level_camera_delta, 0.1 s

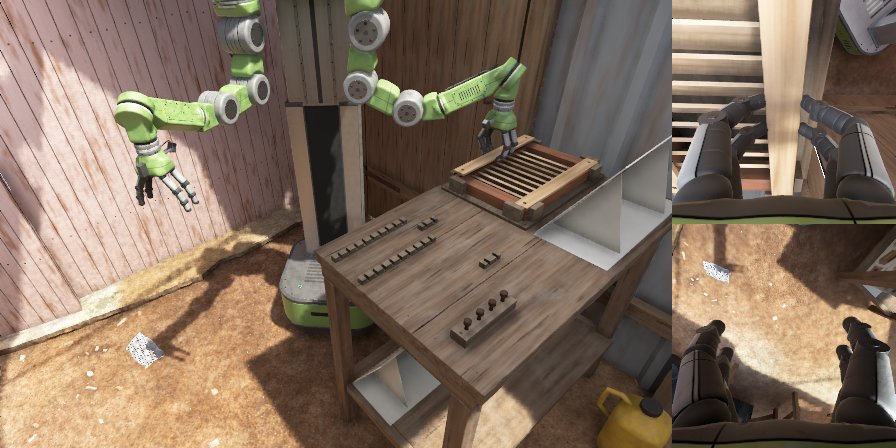R -501 582 948, 0 100 0, 96 0 -29, 126, tips 18 -74 147, 18 74 147, -18 74 147, -18 -74 147. L 474 648 1228, -2 100 -1, -60 0 80, 33, tips 19 24 146, 18 -26 146, -18 -25 146, -18 24 146. Base. Camera 722, -4 59 81, 100 7 0

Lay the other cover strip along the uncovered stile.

R500500500500500500500 L500501500500500500485t500471486i500542478m500542478r500460479 B500500500
